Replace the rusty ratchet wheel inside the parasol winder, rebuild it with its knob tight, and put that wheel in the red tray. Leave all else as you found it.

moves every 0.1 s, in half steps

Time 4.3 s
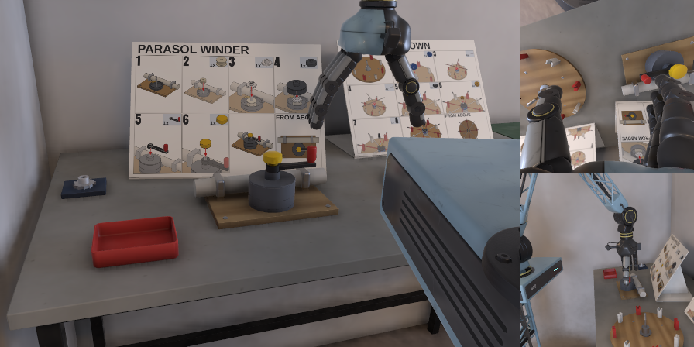C521 R551547444500600500400500501152t500408676i530590678m500590678r470590678e596392380

hold
Ri500503499r500503499
Ri500513494r500513494
Ri500520490r500520490
Ri500527483r500527483
Ri500521485r500521485
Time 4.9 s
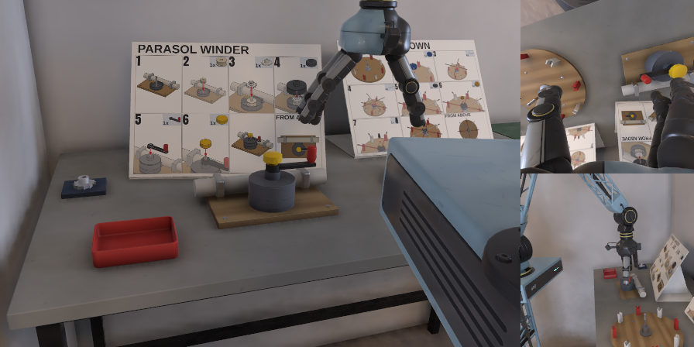C521 R551547444500600500400500501152t500407676i530614665m500590678r470614665e596392380

Ri500514489r500514489
Ri500507494r500507494
hold
hold
R498500500500506500500t500504500m500497500
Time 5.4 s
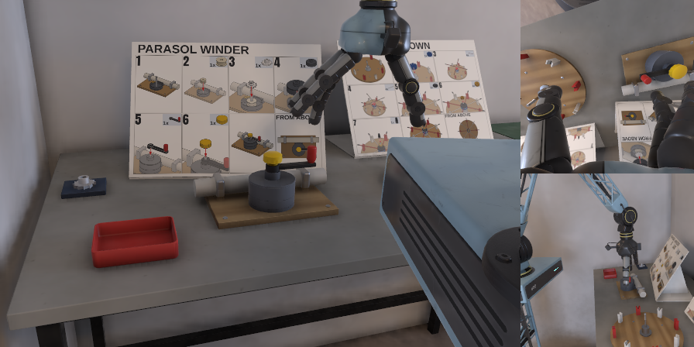C521 R551547444500600500400500501152t500408676i530624657m500590678r470624657e596392380

R494500499500518500500t500507500m500493500
R486500497500534500500t500510500m500490500
R483502494500550500500t500510499m500490499
R477502493500562500500t500510499m500490499
R473502494500572500500t500508500m500490500
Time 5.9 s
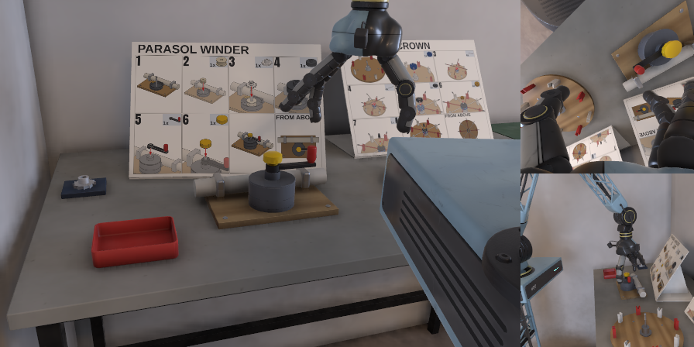C521 R546547443500600500409500542128t500422676i530624657m500574678r470624657e590392379

R473502494500576500500t500506500m500490500
R473502494500576500500t500506500m500489500
R473502492500574500500t500507500m500489500
R471502492500574500500t500508500m500489500
R471502492502576500500t500508499m500489500
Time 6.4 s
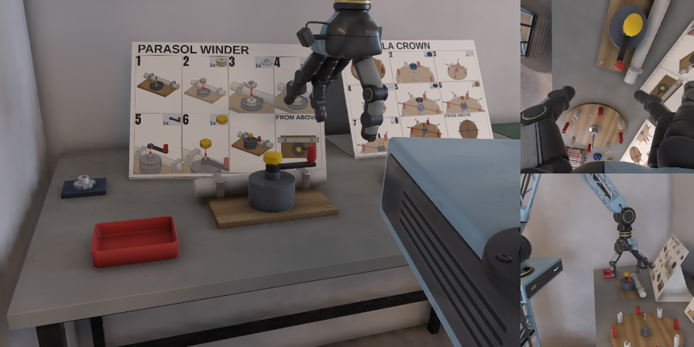C521 R539548441500600499459501591103t500432676i530624657m500558678r470624657e580391377

R471502494502576500500t500508500m500489500
R473502492500576500500t500508500m500489500
R473502494500576502500t500509500m500495500
R473502494500576500500t500510500m500495500
R473502492500576500500t500510500m500496500
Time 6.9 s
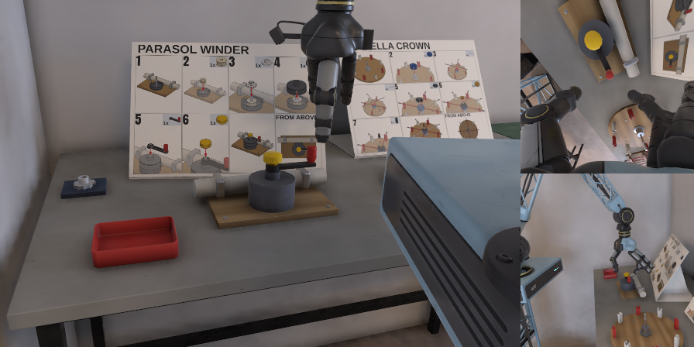C521 R531548439500600500528500596079t500444676i530624657m500546678r470624657e571391375

R471504492500574500500t500509500m500496500
R473502492500574500500t500509500
R473502494500576500500t500503499i500499501m500493499r500499501
R473502494500576500500t500511498i500494505m500480496r500494505
R471504492500576500500t500502500i500501500m500501500r500501500
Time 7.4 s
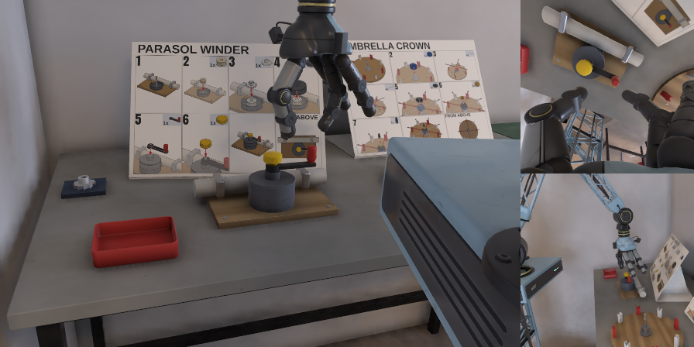C521 R525549438500600500579500561060t500453675i530623658m500536677r470623658e561392372

R471502492500576500500t500502500
R471502492500576500500t500499501
R473502494500576500500
R473502494500576500500
R473502492500574500500
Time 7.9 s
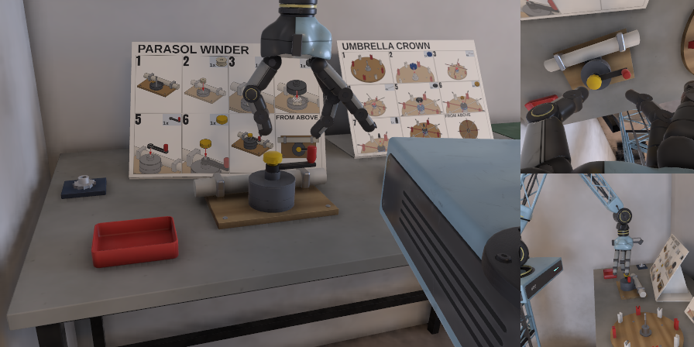C521 R517550436500600500599500487064t500455676i530625657m500543678r470625657e552393368

R473502492500574500500
R473504492500576500500e468506485
R473504494500576500500e468508485
R473502494500574500500e465508482
R475502495500568500500e458508477
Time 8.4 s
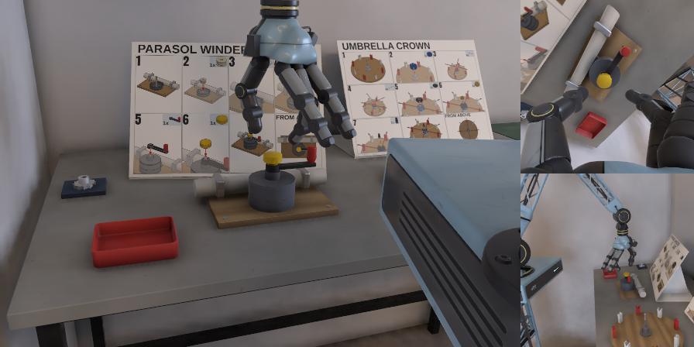C521 R509551434500600500568500427065t500455676i530625657m500543678r470625657e543395364

R479502493500560498500e449512471
R483502494500546498500e447514468
R486500497500532500500e455512470
R494502499500520500500e471510482
hold
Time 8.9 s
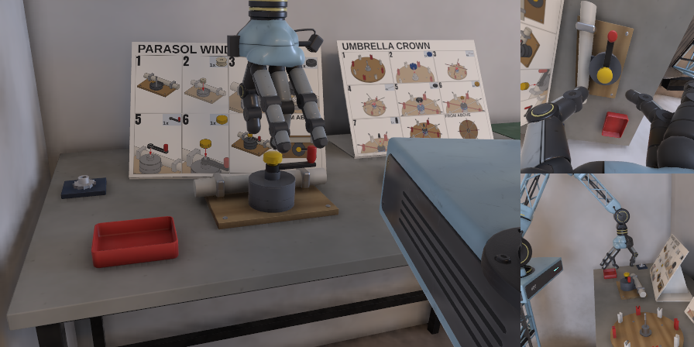C521 R506551433500600500540500408065t500455676i530625657m500543678r470625657e531398357

hold
hold
R503504503t500504500m500496500e492504500
R509512508t500507500m500493500e485508503
R516522514t500510500m500490500e478516510
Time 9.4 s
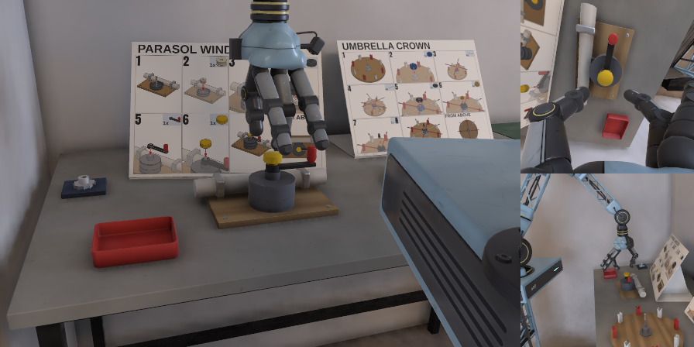C521 R507553434500600500541500409056t500459676i530625657m500538678r470625657e530399357

R519530516t500502500m500498500e473522513
R516534512t500505499i500497503m500493499r500497503e469524510
R509534506t500503500i500501500m500498500r500501500e473520511
R503528503t500501500m500499500e483514511
R502520500t500504499i500499501m500495499r500499501e492508510
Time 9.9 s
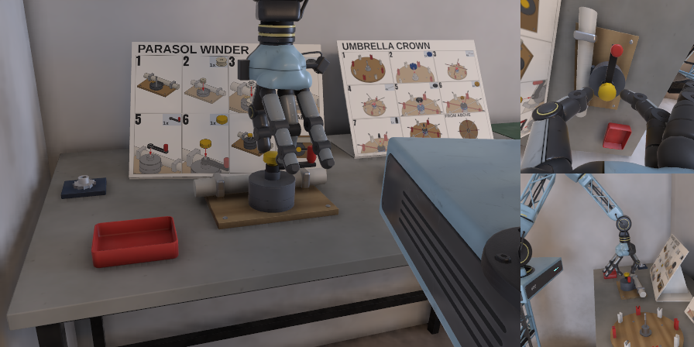C521 R510561437501600500541500409046t500464676i530624657m500533678r470624657e523404361

R500510500t500501500i500500499m500500501r500500499e497504505
R500504500t500504500m500497501e500502502
Rt500504501m500497501
Rt500504500m500495500
Rt500505500m500494500
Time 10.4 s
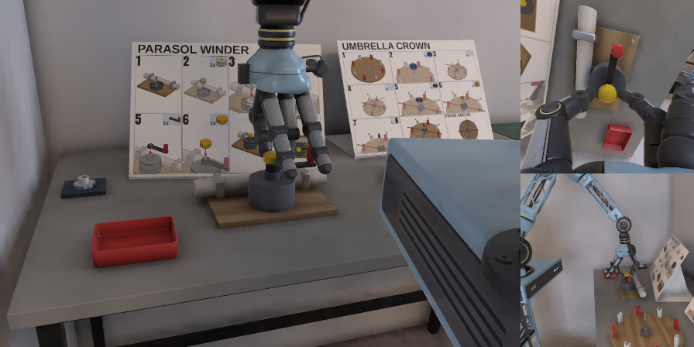C521 R510562437500600500541500409036t500469676i530620661m500528678r470620661e523405362

Rt500505500m500495500
Rt500505500m500495500
Rt500505500m500499500
Rt500502499i500505496m500495498r500505496
Rt500505498i500502498m500489496r500502498
R500500500500492502500t500509497i500498502m500483494r500498502
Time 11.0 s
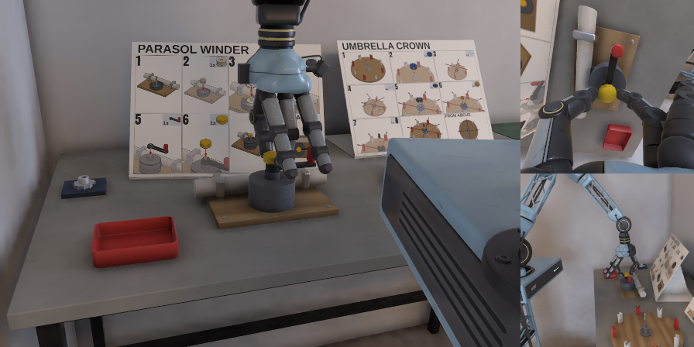C521 R510562436500600500541500409029t500473676i530620661m500525678r470620661e523405362

R500500500500456502500t500514495i500494505m500477491r500494505
R502498500500418500500t500514495i500493505m500477491r500493505
R500498500502398500500t500515495i500493505m500476491r500493505
R500498500502394500500i500494504r500494504
R500498500500394500500i500493504r500493504
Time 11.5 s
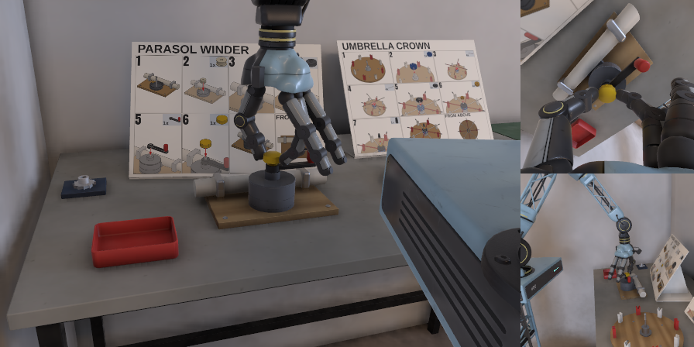C521 R510562436500600500590500456026t500474675i530611668m500523678r470611668e531402367

R500498500500394500500i500493504r500493504
R500498500500394500500i500493504r500493504
R502498500500396500500t500514495i500493504r500493504
R500498500500396502500
R500498500500394502500
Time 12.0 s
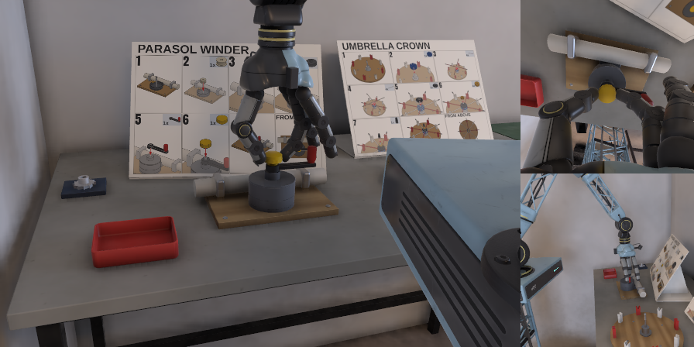C521 R510562437500600500587500550026t500474675i530600674m500523678r470600674e541400374

R500498502500394500500i500497501r500497501
R500498502500396500500
R500498500500396500500
R500498500500394500500i500497501r500497501
R500498500500394500500
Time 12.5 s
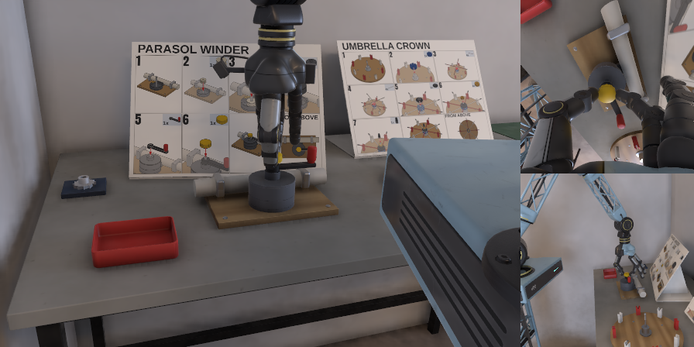C521 R510562437500600500507500600026t500473675i530597675m500523678r470597675e551400381

R500498502498396500500
R500498502498396500500
R500498500500394500500
R502498500500394500500
R502498500500396500500
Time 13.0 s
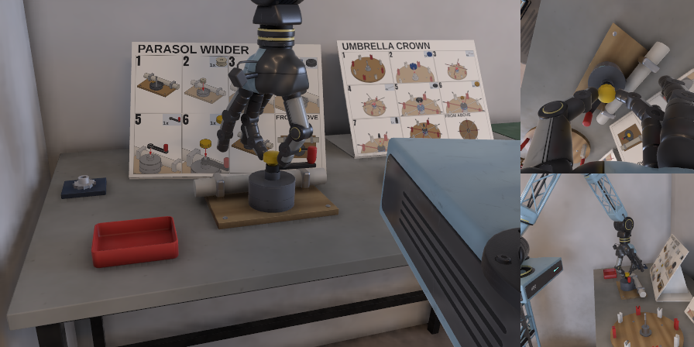C521 R509562437501600500421500562026t500473675i530595676m500523678r470595676e560401388

R502498500500396500500
R502498500500394500500
R502498500500394500500
R502498500498396500500
R502498502500396500500
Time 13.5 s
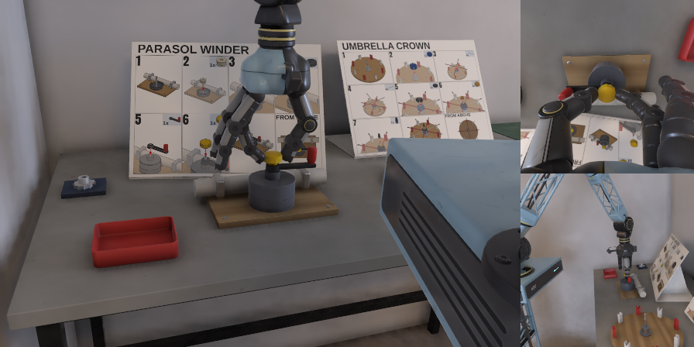C521 R509562436500600500405500470026t500473675i530595676m500523678r470595676e571404395

R502498502500396500500
R502496500500398500500
R502498502500400500500
R502498502500400500500
R502498502500400498500
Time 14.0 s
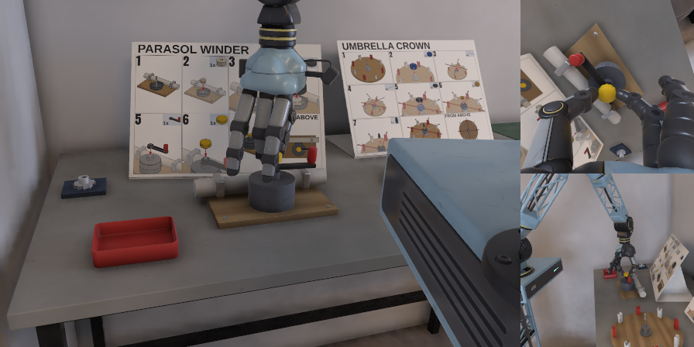C521 R510562436500600500468500405026t500474675i530595676m500523678r470595676e583409404

R502498502500400498500
R500498502500402500500
R500496502500404500500
R502498502502404500500e546534532
R502498502502408500500t500512496m500481493
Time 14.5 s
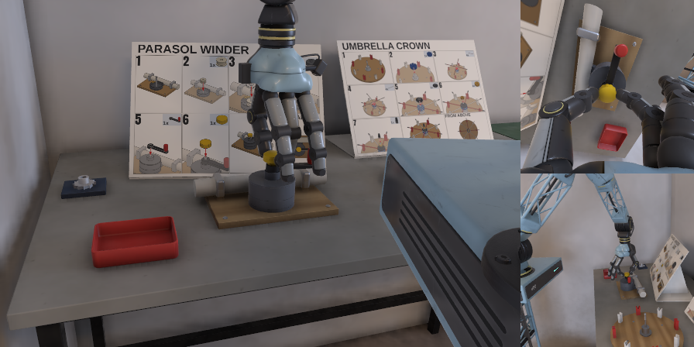C521 R510562436500600500555500417026t500474675i530595676m500524678r470595676e593417412

R502496502500438500500t500504499m500492498
R500496500500476500500t500499500m500499500
R500496500m500501500
Rt500499500
Rt500499500m500500499
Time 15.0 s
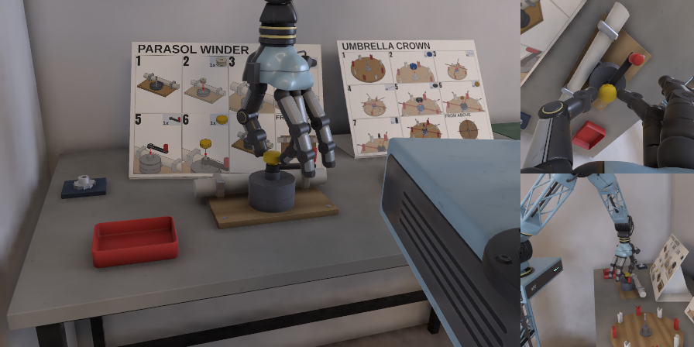C521 R510561437500600500576500435031t500472676i530595676m500527679r470595676e597419415

Rt500497500m500501499
Rt500494500i500508496m500506499r500508496
Ri500517491r500517491
Ri500517490m500504500r500517490
R500500500500504500500i500516489m500501500r500516489
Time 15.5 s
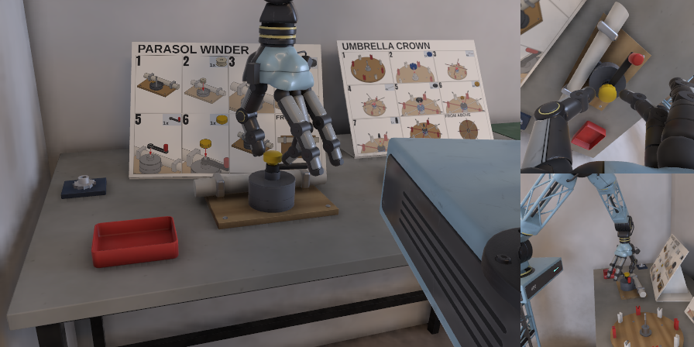C521 R510561437500600500576500435042t500467676i530611667m500532678r470611667e597419415

R500500500500536500500i500514490r500514490
R500500500500572500500
R500498498500594500500i500506495r500506495
R500500498500598500500i500502498r500502498
R502500500500598502500i500502498r500502498
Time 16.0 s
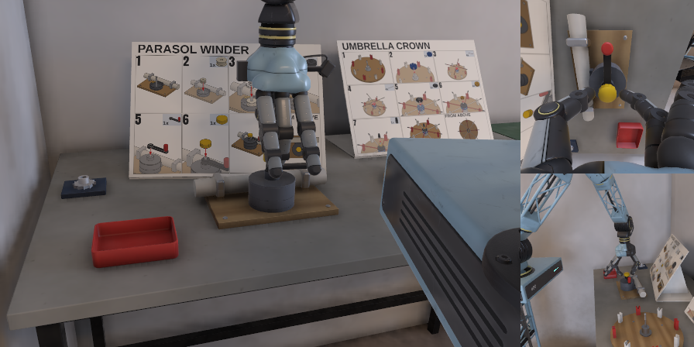C521 R510562436500600500515500401042t500466676i530621660m500532678r470621660e589413409

R500500500500598502500i500504496r500504496
R500498500500600500500
R500498500500600500500
R500498500500600500500i500503497r500503497
R500500498498600500500
